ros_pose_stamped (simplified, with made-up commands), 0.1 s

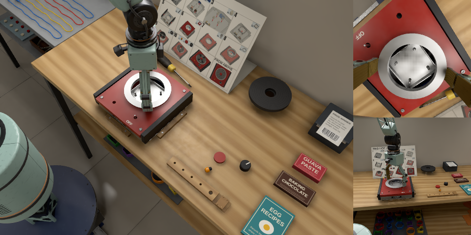R 168 -563 66, 0 0 -100, 100 -7 0, 164. Base. Camera -534 -585 947, 54 -6 -84, -12 -99 0
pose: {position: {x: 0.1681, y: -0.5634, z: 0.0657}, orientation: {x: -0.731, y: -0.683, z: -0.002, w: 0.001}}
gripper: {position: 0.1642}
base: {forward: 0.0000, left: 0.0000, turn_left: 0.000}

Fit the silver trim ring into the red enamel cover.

pose: {position: {x: 0.1679, y: -0.5633, z: 0.0602}, orientation: {x: -0.731, y: -0.683, z: -0.001, w: 0.000}}
gripper: {position: 0.1518}
base: {forward: -0.0001, left: 0.0000, turn_left: 0.000}
